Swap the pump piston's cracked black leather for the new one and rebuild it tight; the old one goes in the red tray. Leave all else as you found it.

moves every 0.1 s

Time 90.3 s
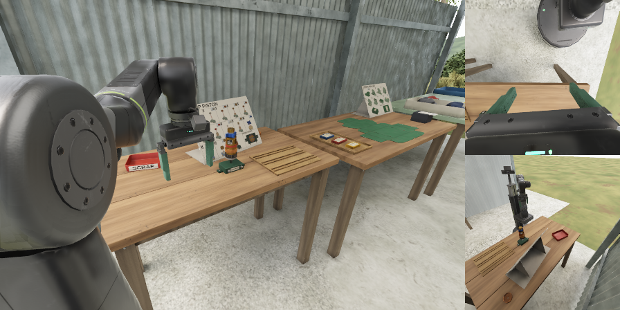C526 R472572369500600500420500440110e466517277 E463526

hold
R500498499
R500495499e500495500
R499491500e500490500
R499486500e500485500
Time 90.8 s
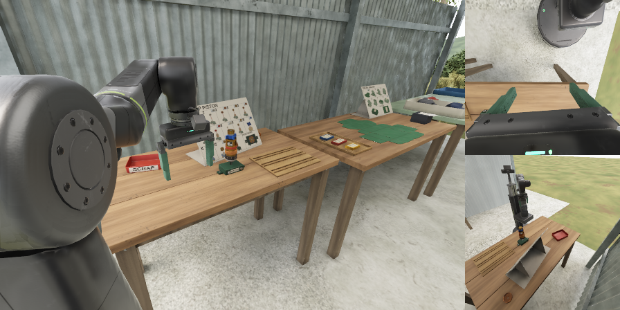C526 R472572369500600500420500440110e466517277 E463526

R500482499e500482500
R500478499e500480500
R500474499e500479500
R499475500e500479500
R499476500e500479500
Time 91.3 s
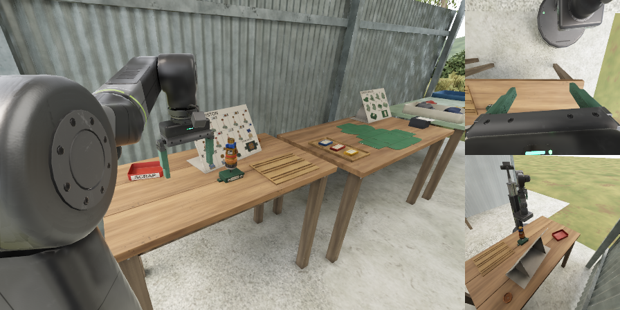C526 R472570369500600500420500440110e466518277 E463526

R499478500e500479500
R500479499e500479500
R500481499e500479500
R500479499e500479500
R500478500e500479500
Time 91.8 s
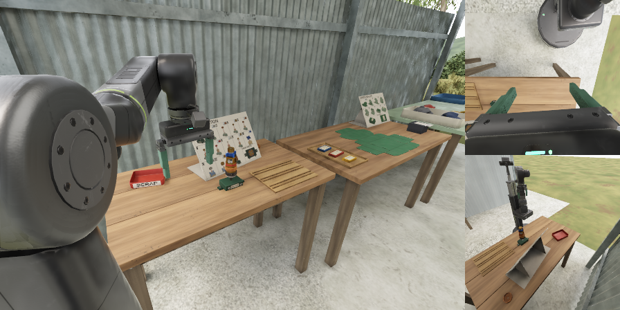C526 R472570369500600500420500440110e466518277 E463526

R500479500e500479500
R499479500e500479500
R499479499e500479500
R500480499e500479500
R500479499e500479500
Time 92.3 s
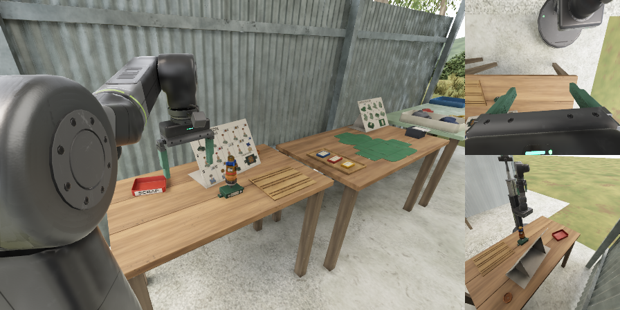C526 R472570369500600500420500440110e466518277 E463526

R500477499e500479500
R499479499e500479500
R499480500e500479500
R500480500e500479500
R500478499e500479500
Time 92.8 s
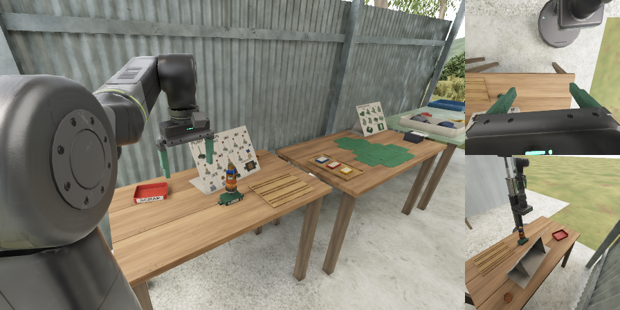C526 R472570369500600500420500440110e466518277 E463526

R500479499e500479500
R499478499e500479500
R499479500e500479500
R500479500e500479500
R500480499e500479500
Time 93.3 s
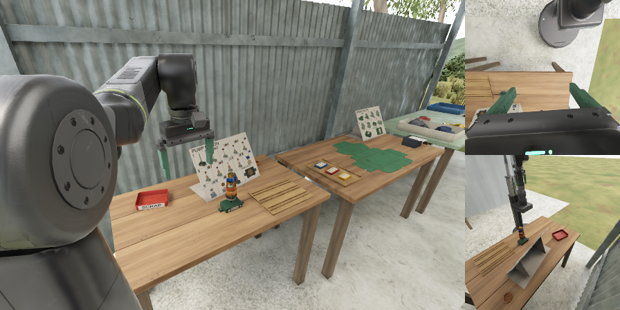C526 R472570369500600500420500440110e466517277 E463526

R500483499e500479499
R499487499e500481499
R499491499e500488500
hold
hold
